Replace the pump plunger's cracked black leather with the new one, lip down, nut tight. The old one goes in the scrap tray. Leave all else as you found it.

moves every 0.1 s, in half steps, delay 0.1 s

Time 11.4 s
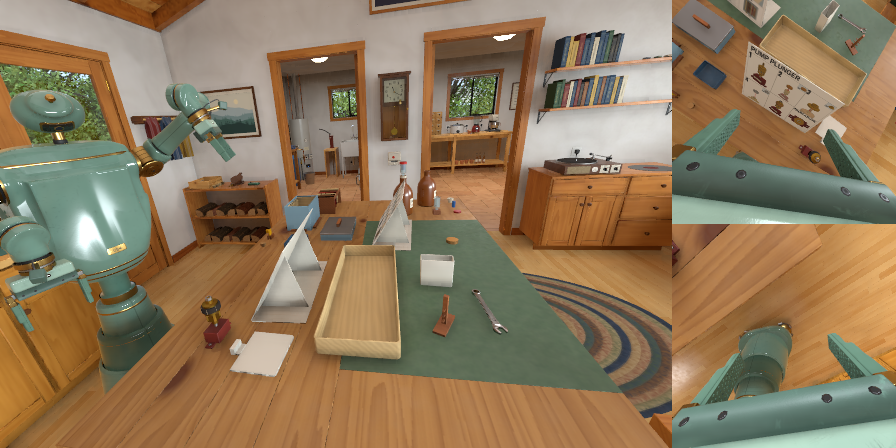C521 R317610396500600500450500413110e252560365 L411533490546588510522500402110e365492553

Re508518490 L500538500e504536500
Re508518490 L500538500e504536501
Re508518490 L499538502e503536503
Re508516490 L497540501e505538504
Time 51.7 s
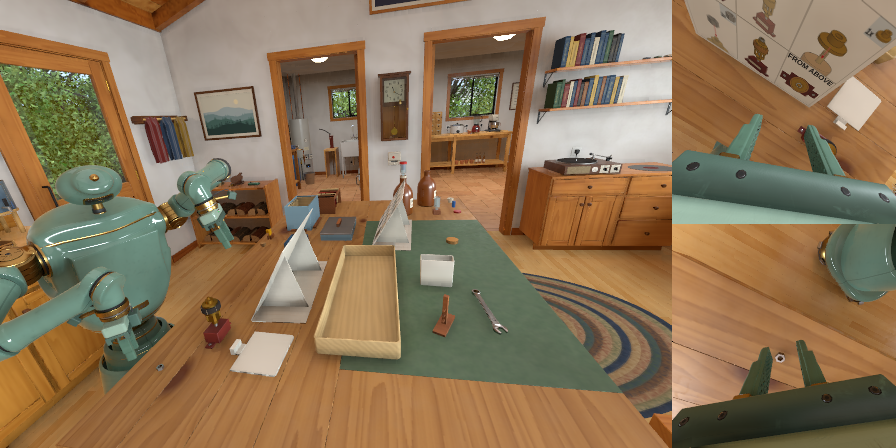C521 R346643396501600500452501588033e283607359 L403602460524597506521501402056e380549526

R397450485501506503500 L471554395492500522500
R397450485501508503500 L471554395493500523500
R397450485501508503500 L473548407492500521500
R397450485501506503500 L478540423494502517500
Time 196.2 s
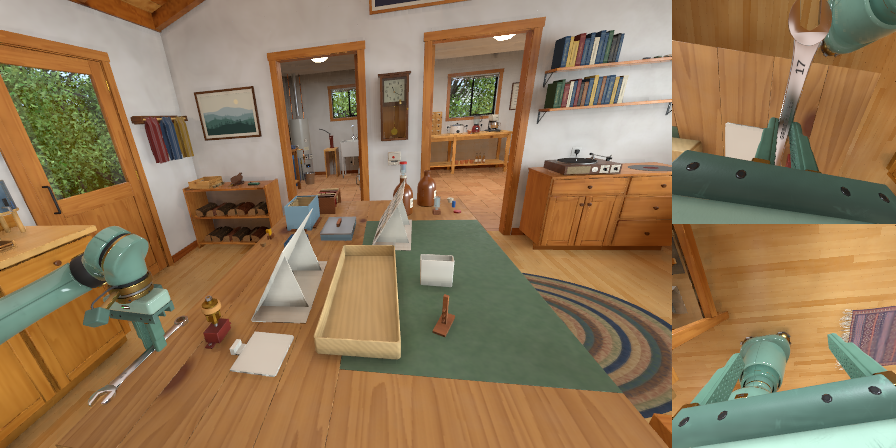C521 R401598197500600500497500400110e347561152 L400609362500600500403500525016e345581400

B503499501
B503499501
B503499500
B504499500
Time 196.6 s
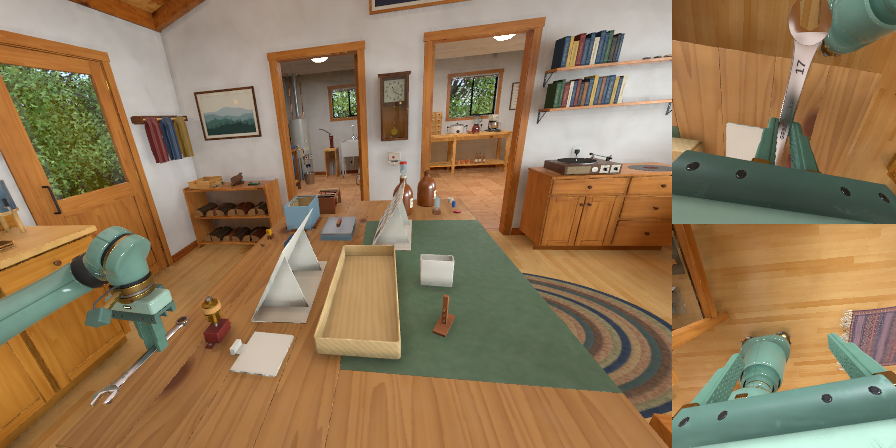C521 R402598197500600500498500400110e349561152 L401609361500600500403500524016e346581400

B505499501
B506499501
B506499501
B506499501
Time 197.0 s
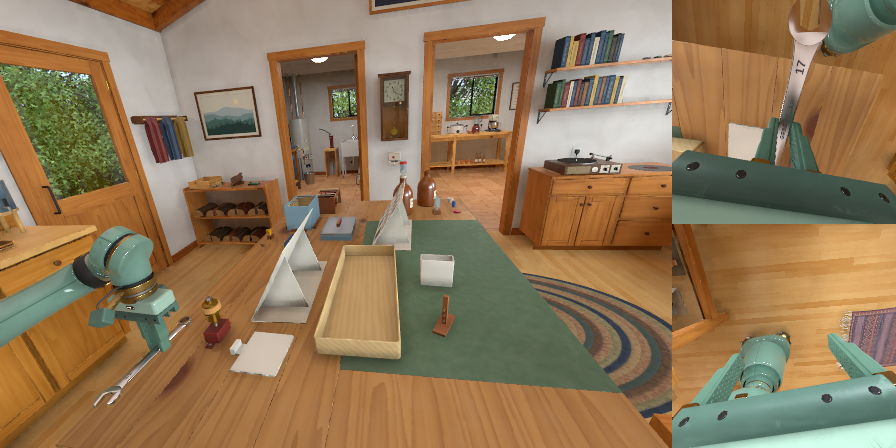C521 R405598197500600500498500400110e351561151 L403609361500600500403500524016e348581399

B507499501
B508499501
B508498501
B509498502
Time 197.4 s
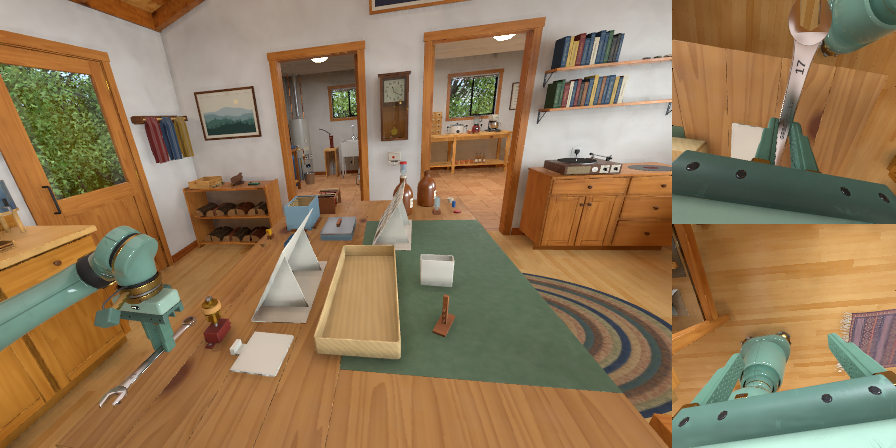C521 R408598196500600500498500400110e355561151 L406609361500600500403500524016e351581399

B510499502
B510498501
B510498501
B511498502
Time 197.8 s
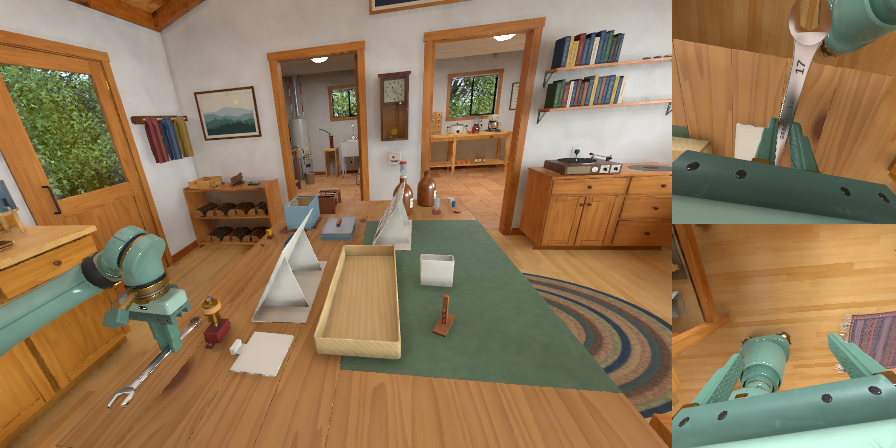C521 R413598196500600500499500400110e360561150 L410609360500600500403500524016e355581398

B512498502
B512498502
B512498502
B513497502
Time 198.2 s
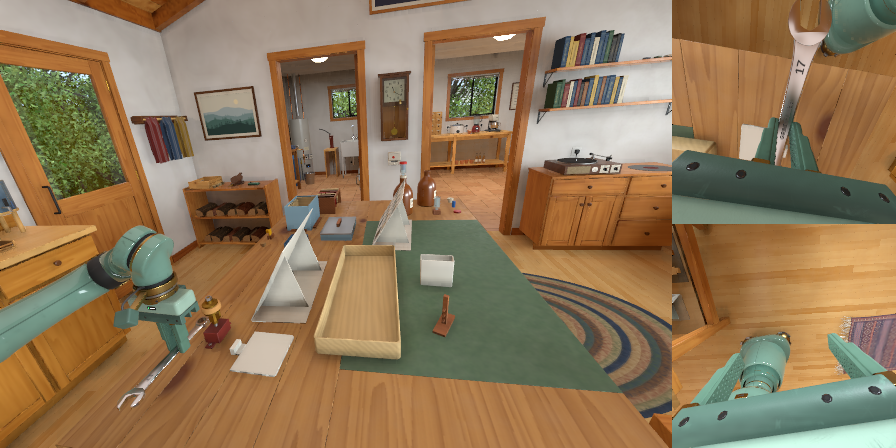C521 R418598195500600500499500400110e366561149 L415609359500600500403500523016e360581397

B514497502
B514497502
B514497502
B515498502
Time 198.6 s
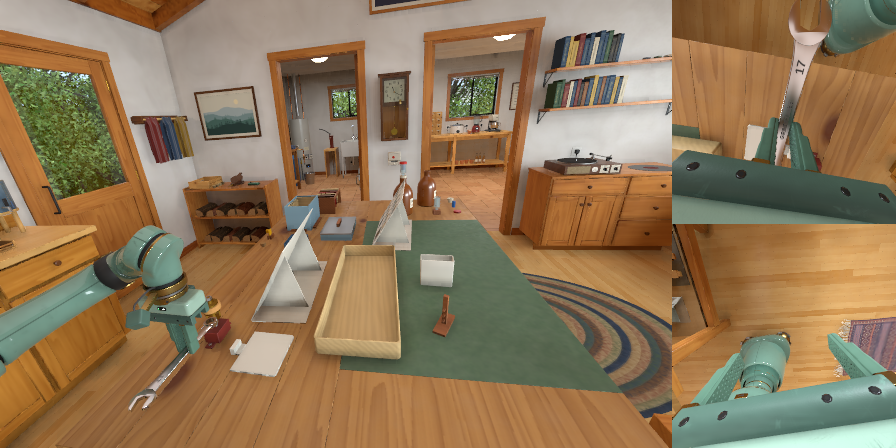C521 R425598194500600500500500400110e373561148 L420609358500600500403500522016e365581395

B516498502
B516497502
B517496503
B517497503
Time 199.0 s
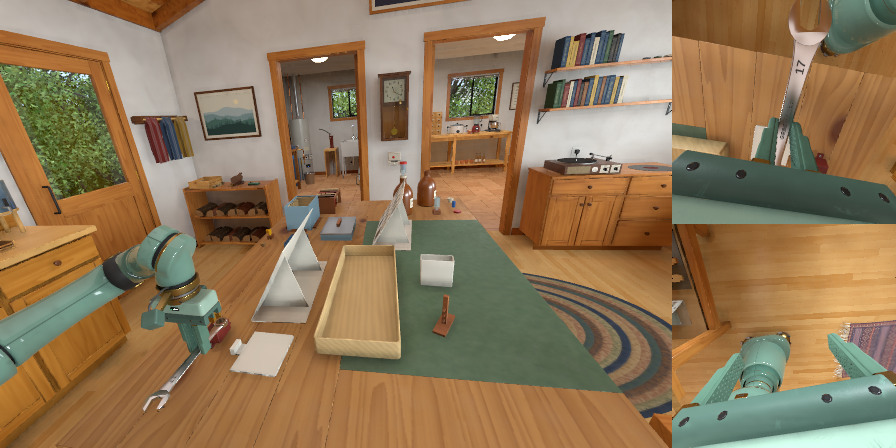C521 R432598194500600500500500400110e381561146 L426609358500600500402500522016e371581394

B517497502
B518497502
B519497503
B519496503
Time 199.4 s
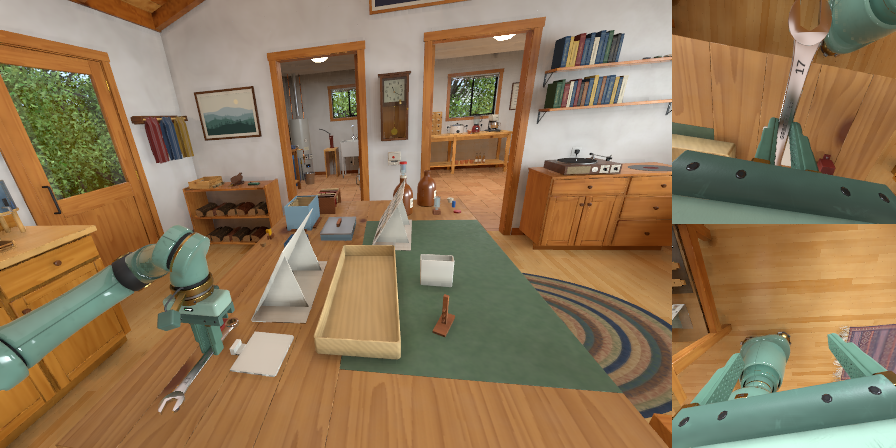C521 R440598193500600500501500400110e390561145 L433609357500600500402500521016e378581393

B519496503
B519496503
B520496503
B520497503
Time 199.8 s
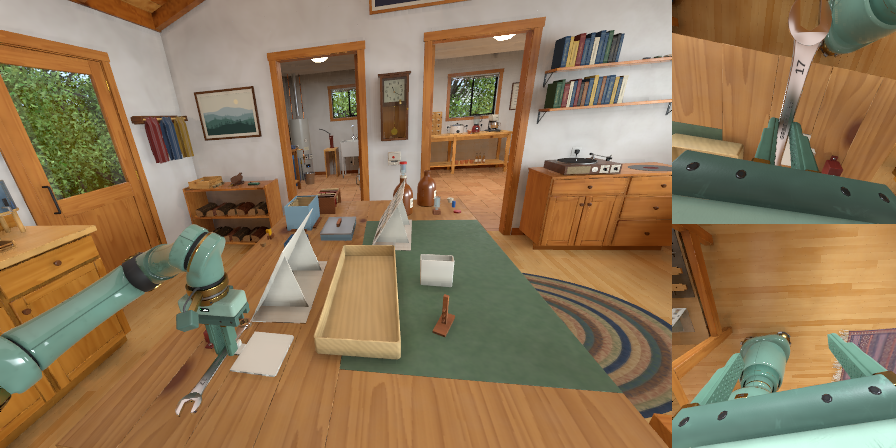C521 R450598192500600500502500400110e400561144 L441609356500600500402500520016e385581391

B521497503
B521496503
B521496503
B522496503
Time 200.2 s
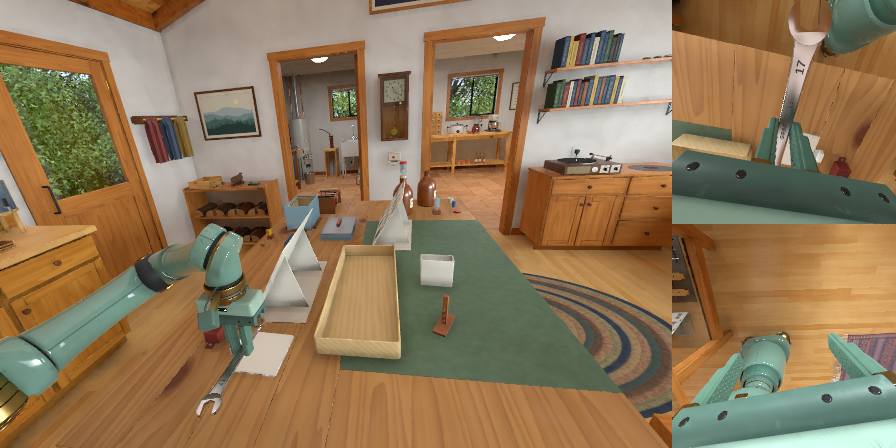C521 R460598191500600500503500400110e410561142 L449609355500600500402500519016e393581390

B522496504
B523496504
B523496503
B523495503
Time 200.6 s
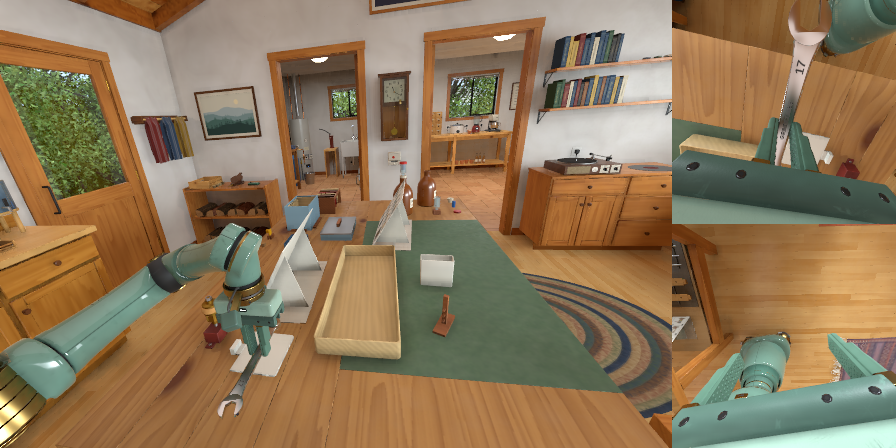C521 R470598190500600500504500400110e421561141 L458609354500600500402500518016e402581388

B523495504
B524496504
B524496503
B524496503
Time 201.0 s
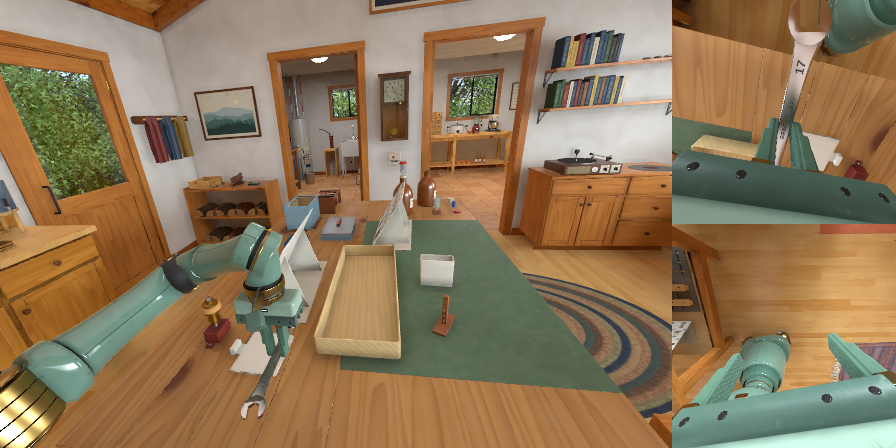C521 R481598189500600500505500400110e433561140 L468609353500600500401500517016e411581387

B524495504
B525495504
B525496504
B525496504
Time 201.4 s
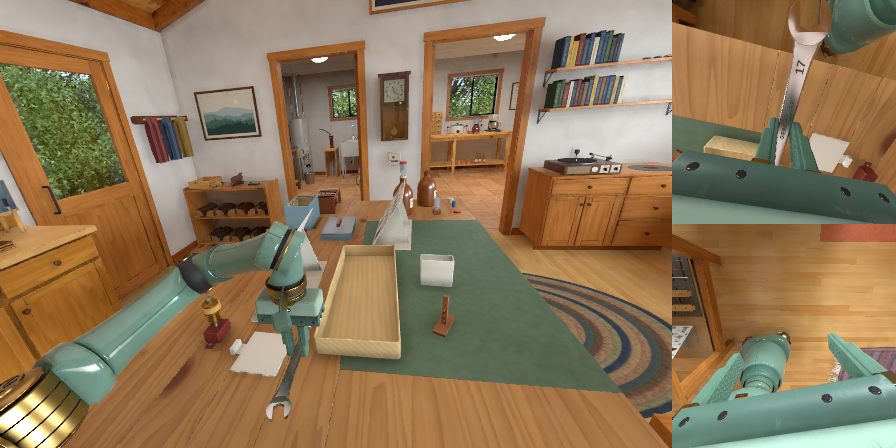C521 R493598189500600500506500400110e445561139 L478609352500600500401500516016e420581385

B525495503
B525495503
B526495504
B526495504
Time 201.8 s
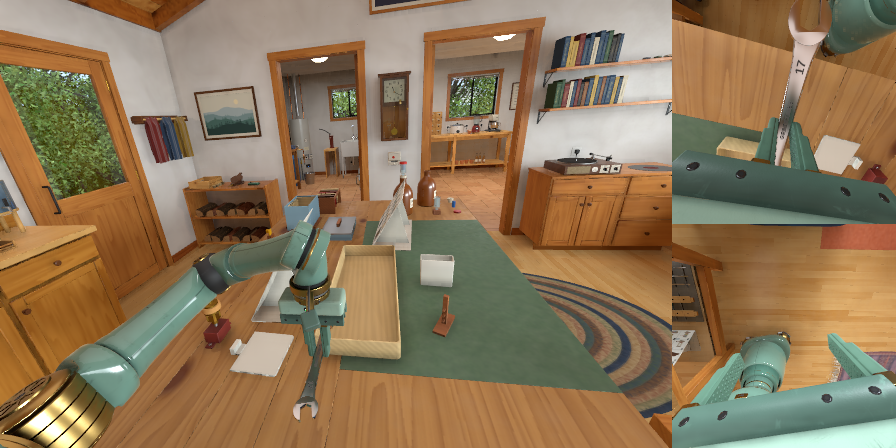C521 R505598188500600500508500400110e458561137 L488609351500600500401500515016e430581384

B526495504
B526495504
B526495504
B526496504
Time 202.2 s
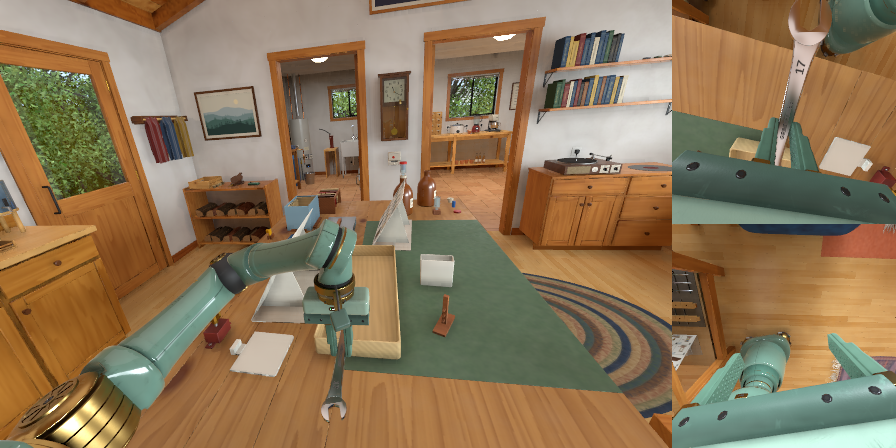C521 R518598188500600500509500400110e471561136 L498609351500600500401500513016e440581383

B527496504
B527495504
B526495504
B526495504
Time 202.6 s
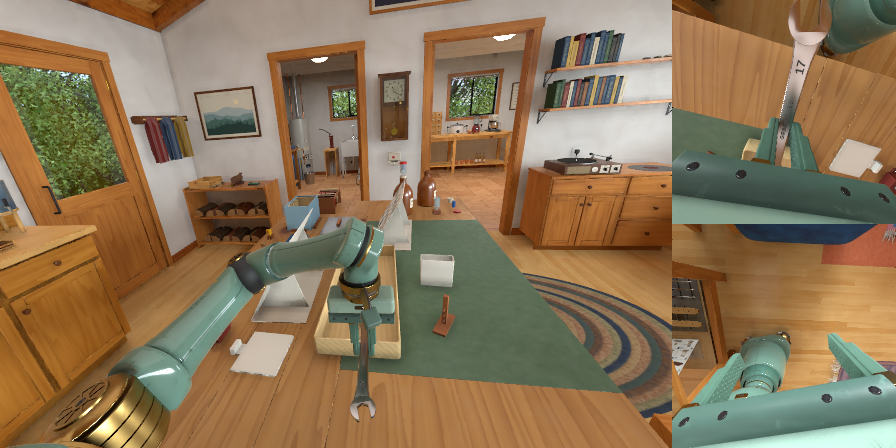C521 R530598188500600500510500401110e484561136 L509609350500600500401500512016e451581382

B527495504
B527495504
B527495504
B527495504
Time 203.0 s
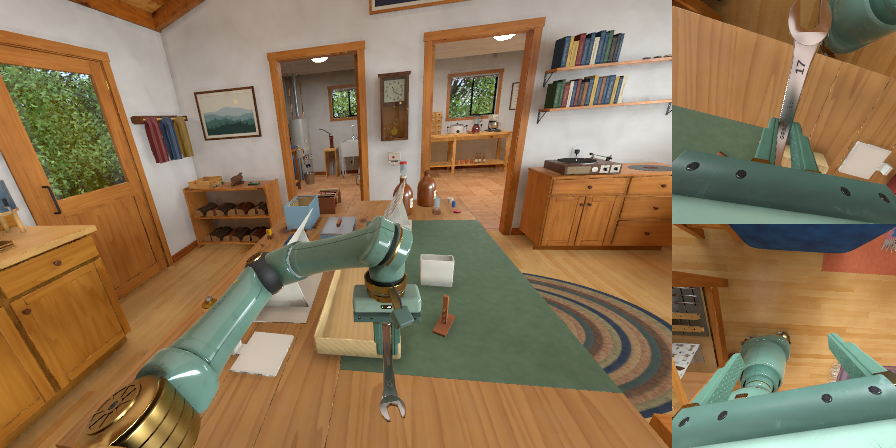C521 R543598188500600500511500401110e498561135 L520609350500600500401500511016e461581380

B527495504
B527495504
B526495504
B526495504
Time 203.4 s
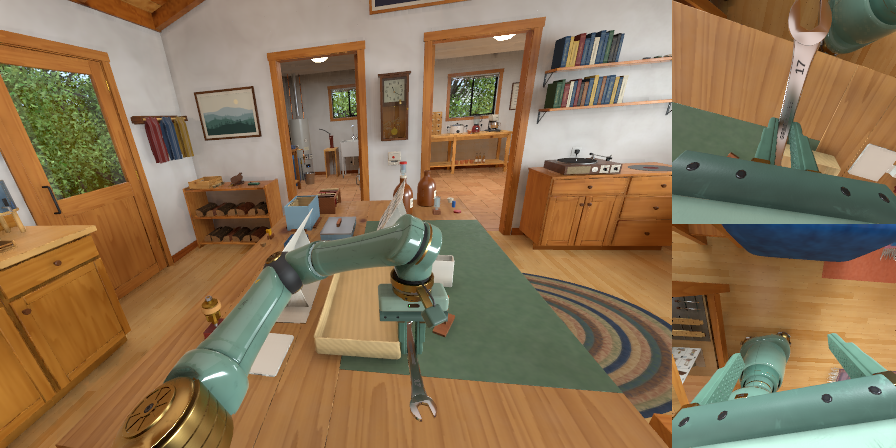C521 R556598188500600500513500401110e511561135 L530609350500600500400500510016e471581379

B527495504
B527495504
B526495504
B526495504
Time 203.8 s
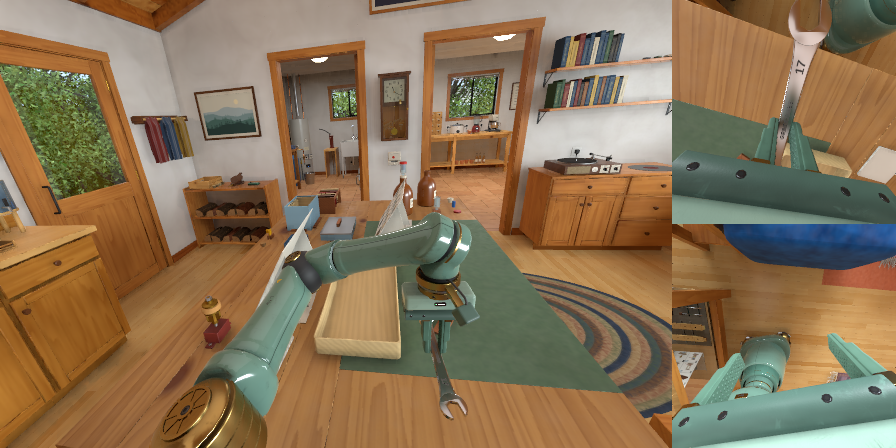C521 R569598188500600500514500401110e525561134 L541609350500600500400500508016e482581378

B526495503
B526496503
B526496504
B526495504
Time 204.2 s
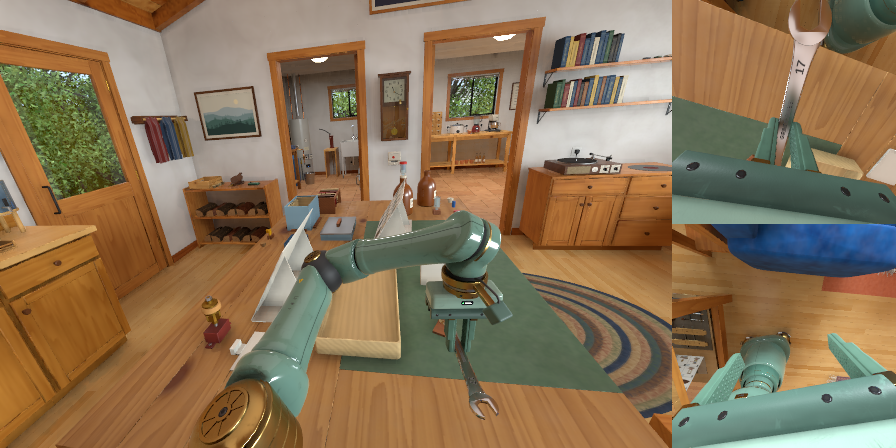C521 R581598188500600500515500401110e537561134 L552609349500600500400500507016e492581378

B526495504
B526495504
B525495504
B525496504
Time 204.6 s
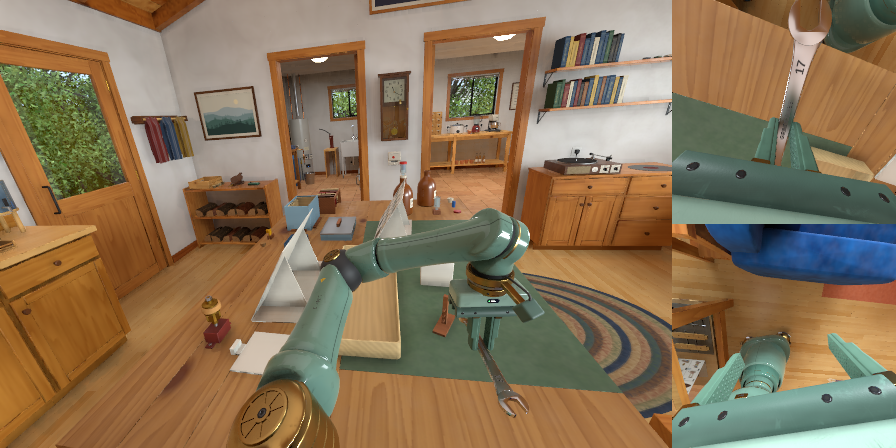C521 R593598188500600500516500401110e550561134 L562609350500600500400500506016e502581377

B525496504
B524495503
B524495503
B525496504
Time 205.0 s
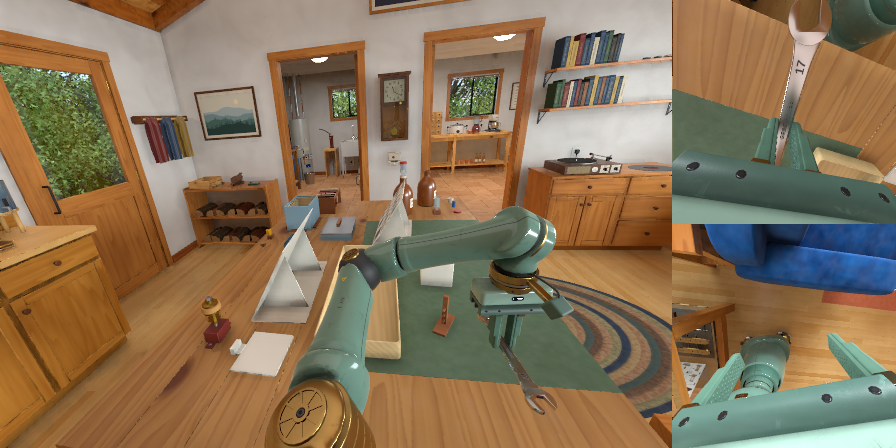C521 R605598189500600500517500401110e563561134 L572609350500600500400500505016e511581377

B524496504
B523496503
B523496503
B523495504
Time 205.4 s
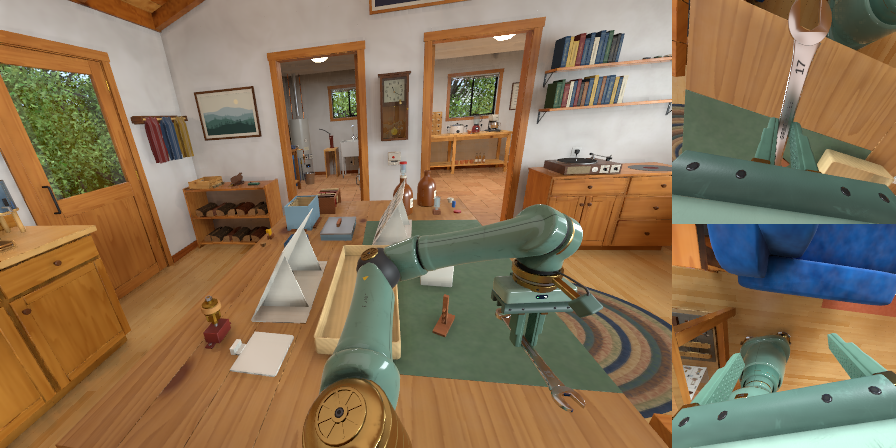C521 R616598190500600500518500402110e575561134 L581609350500600500400500504016e521581377

B523495504
B523496503
B522496503
B522496503
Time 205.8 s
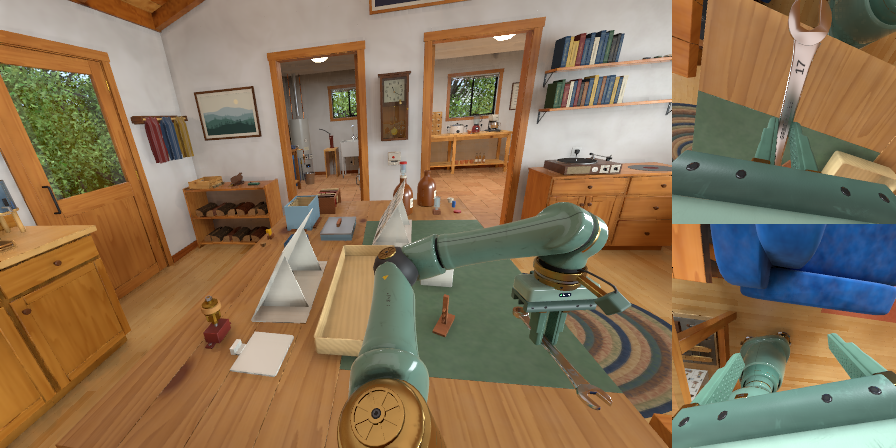C521 R627598191500600500519500402110e586561135 L591609351500600500400500503016e529581376

B522496503
B521496503
B520496503
B520497503
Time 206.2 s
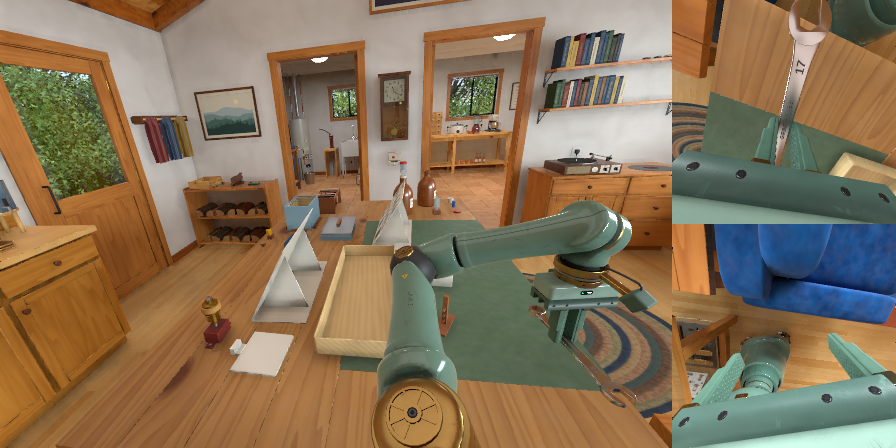C521 R637598191500600500520500402110e596561135 L599609351500600500400500502016e538581376

B520497503
B520496503
B519496503
B519497503
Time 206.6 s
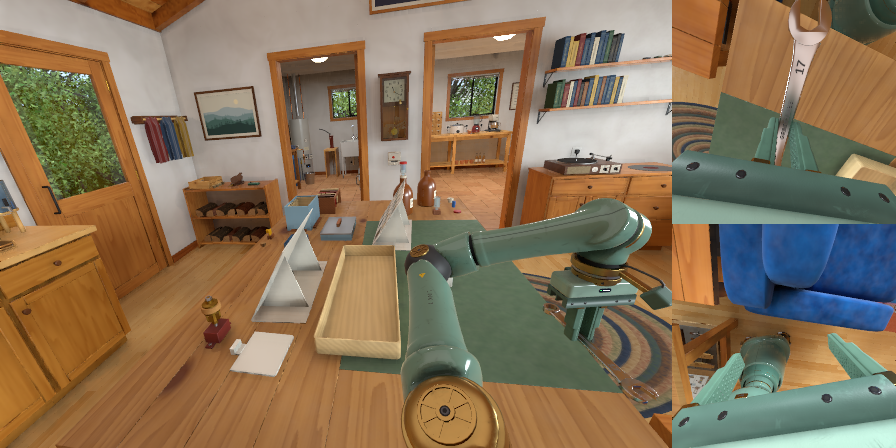C521 R647598193500600500521500402110e606561136 L607609352500600500400500501016e545581376

B518497503
B518496503
B518497503
B517497502
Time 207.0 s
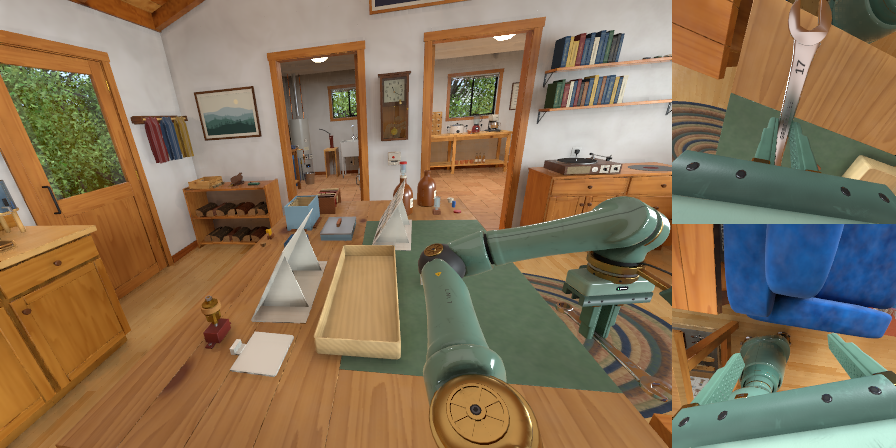C521 R655598193500600500522500402110e616561136 L614609352500600500400500500016e552581376

B516497502
B516497503
B516497502
B515497502
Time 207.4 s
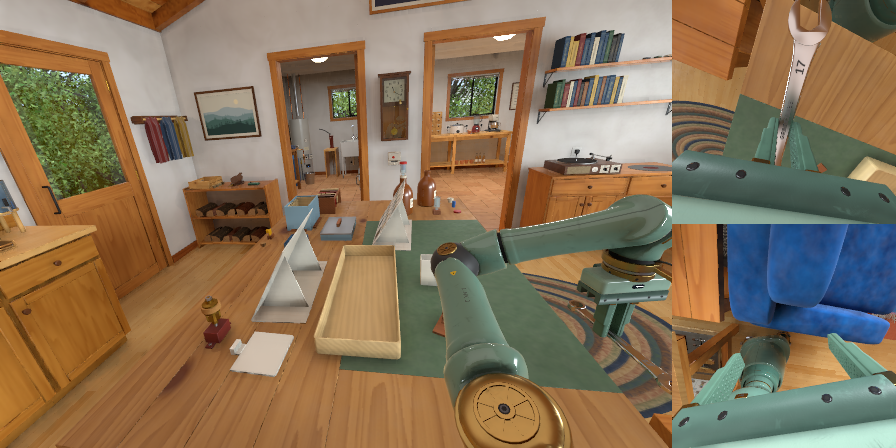C521 R663598194500600500523500403110e624561137 L621609353500600500400500499016e559581376

B514497502
B514497502
B514498502
B513498502
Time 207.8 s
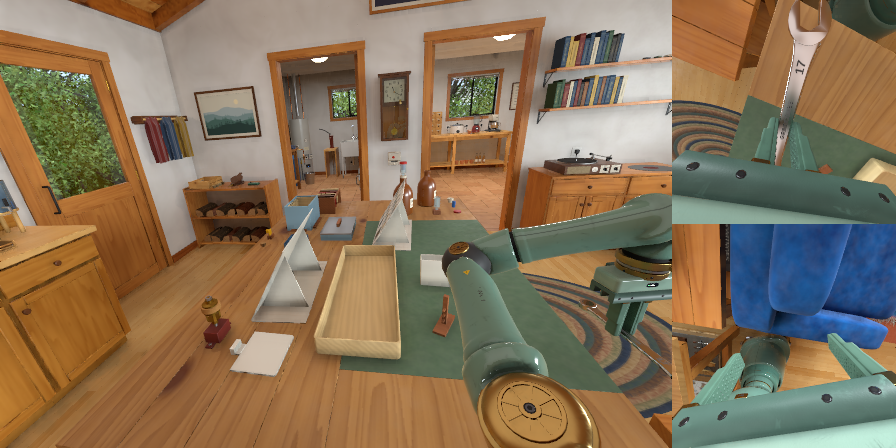C521 R670598195500600500523500403110e631561137 L627609353500600500400500499016e564581376

B512498502
B512498502
B512498502
B511498502
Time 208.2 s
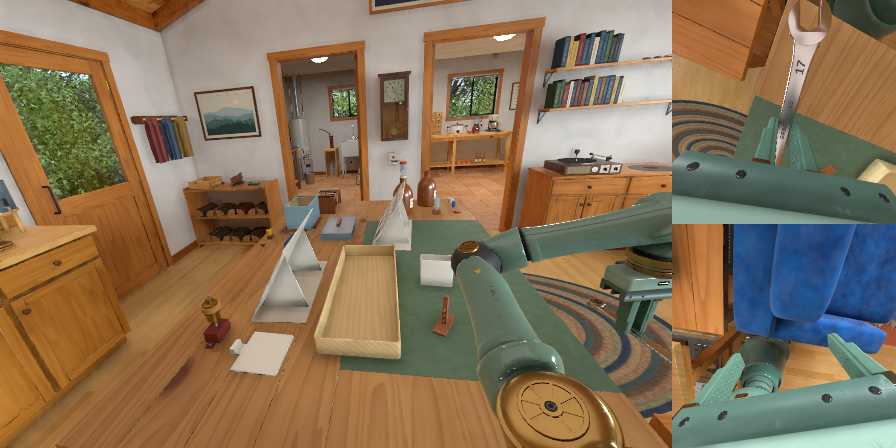C521 R676598196500600500524500403110e637561138 L631609354500600500400500498016e569581377

B510498501
B510498501
B510498501
B509498501
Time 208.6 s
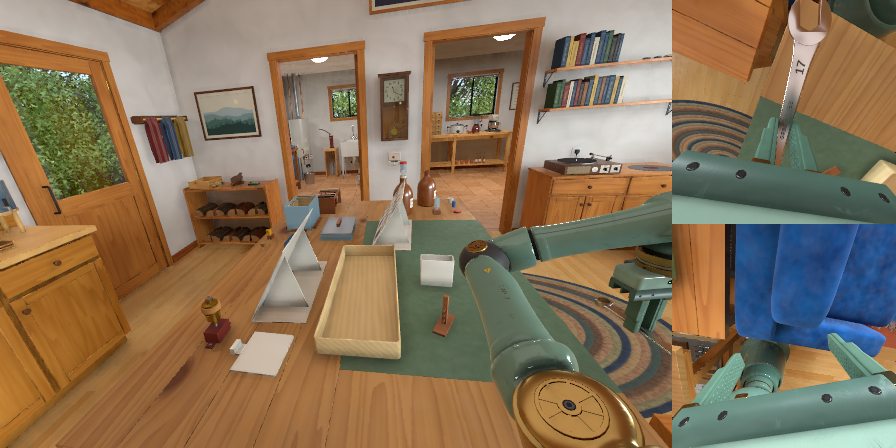C521 R681598196500600500524500403110e642561138 L636609354500600500400500498016e573581377

B508498502
B507499502
B507499501
B507499501
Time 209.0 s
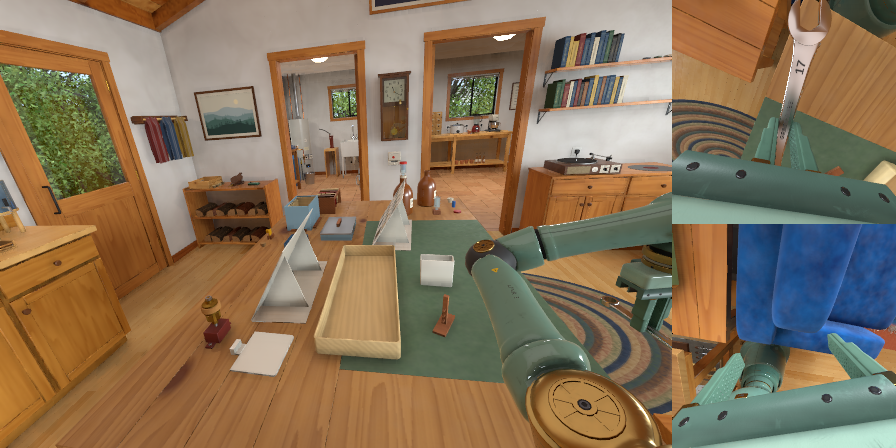C521 R684598197500600500525500403110e645561139 L639609355500600500400500497016e576581377

B506499501
B505499500
B505499500
B504499501
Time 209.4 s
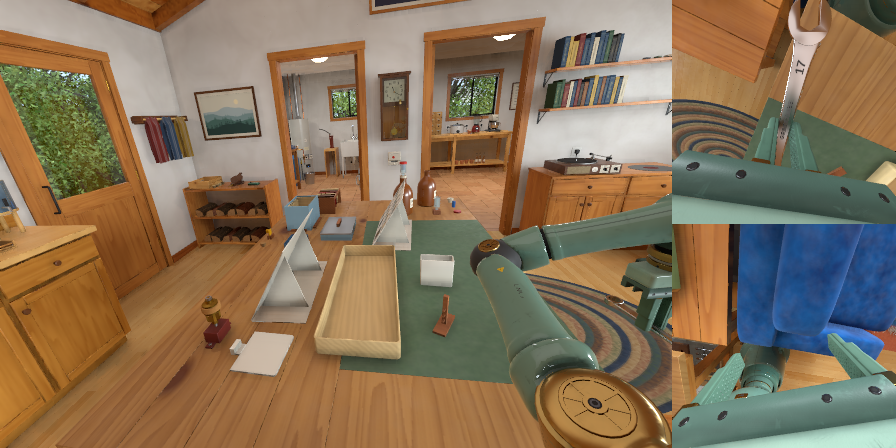C521 R687598197500600500525500403110e648561139 L641609355500600500400500497016e578581377

B504499501
B503499500
B502500500
B502500501
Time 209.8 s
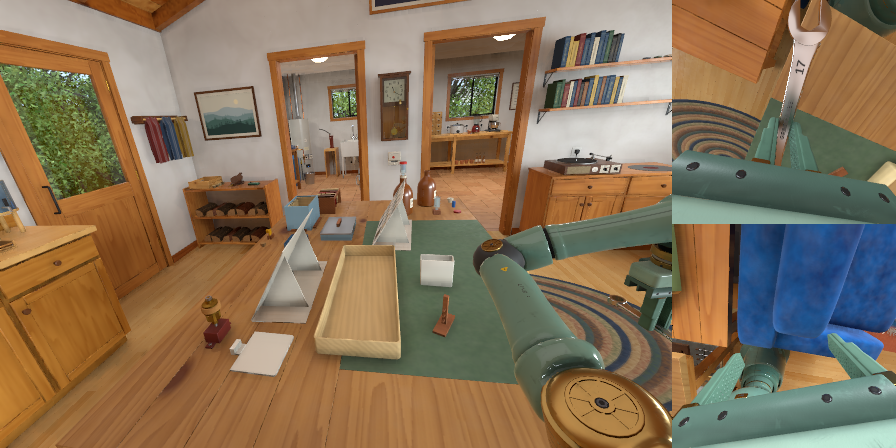C521 R689598197500600500525500403110e650561139 L643609355500600500400500497016e579581377

hold
hold
hold
hold
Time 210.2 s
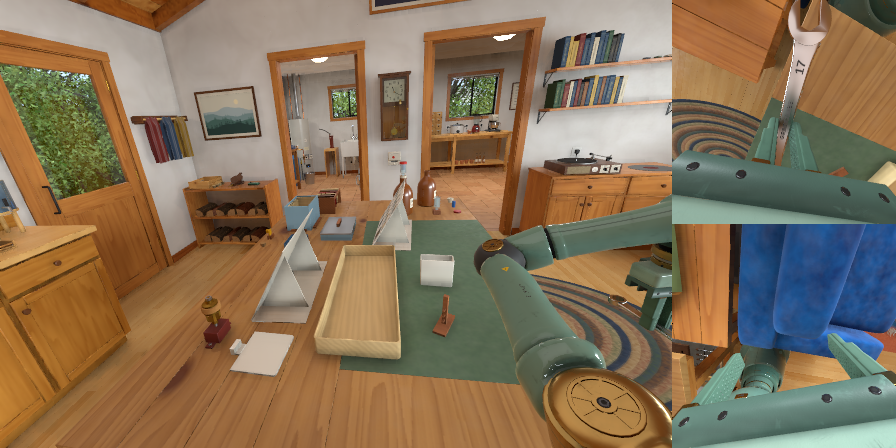C521 R689598198500600500525500403110e650561139 L643609355500600500400500497016e579581377

hold
L488514532
L475532567500502500500
L464544589500504500500
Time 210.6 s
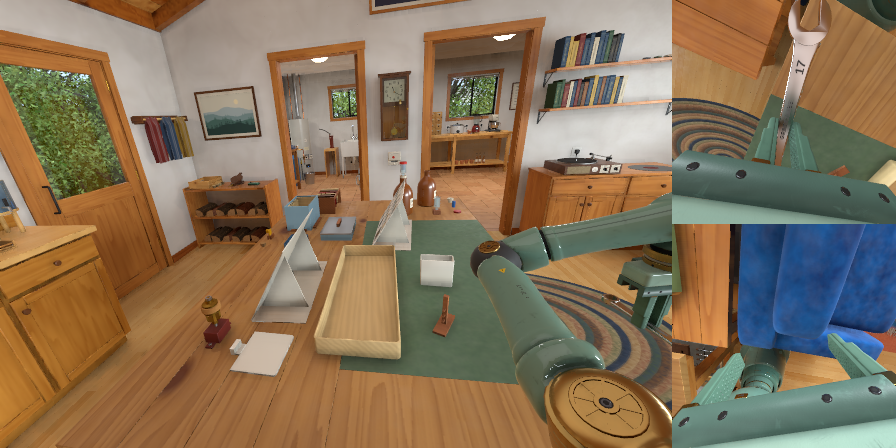C521 R689598198500600501525501403110e650561139 L640613362500600499400500498016e575584378

L464548597
L463550599500502500500
L462550601503504499500
L461550603503504499500
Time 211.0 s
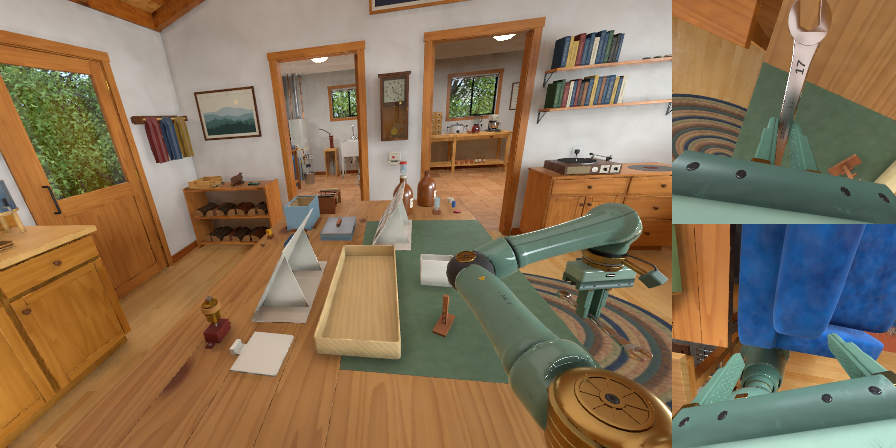C521 R689598198500600501525500403110e650561139 L633624385500600499400500500016e563589378

L461550603
L461550603502504501500
L461550603
L464550602501504498500
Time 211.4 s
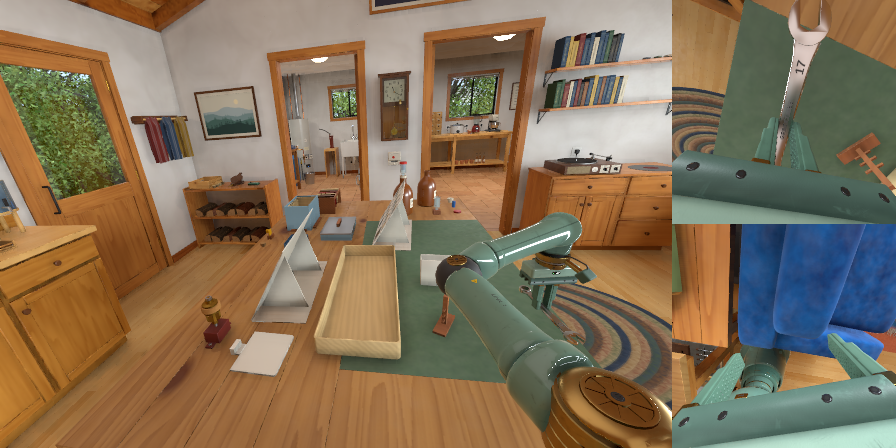C521 R689598198500600501525500403110e650561139 L624636408499600499400499503016e560590378

L464550602503504499500
L465554600503504499500
L464558596503504499500
L469564582
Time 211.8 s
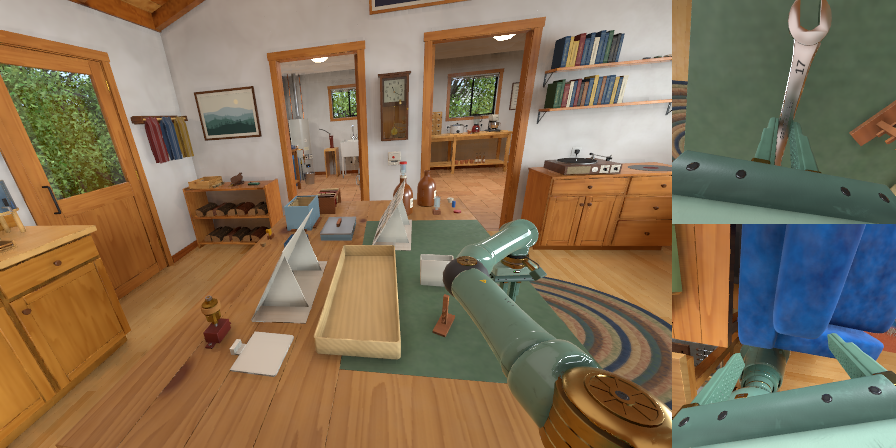C521 R689598198500600500525500403110e650561139 L617648430500600499400500506016e567592378

L477564566502502501500e567514497
L486554544
L493536523
L497524507503500499500
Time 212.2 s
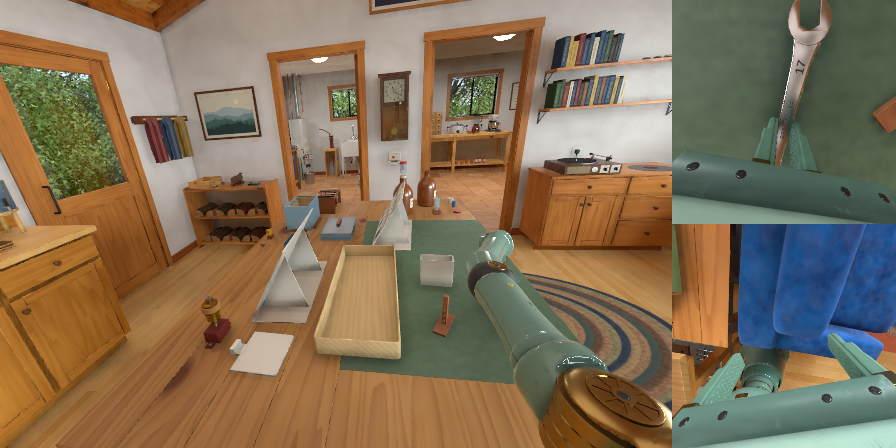C521 R689598198500600500525500403110e650561139 L613661440500600499400500507016e579596378

L501514503
hold
L503502499
hold
